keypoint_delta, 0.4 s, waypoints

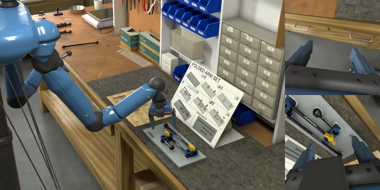R 101 1081 1659, 17 98 6, -98 16 14, 94. L -442 1091 2212, 27 81 52, 52 33 -78, 94. Base. Camera 1192, 0 48 87, 100 0 0

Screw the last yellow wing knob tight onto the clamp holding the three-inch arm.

R430490481552453515568507521 L499499499 B500500500
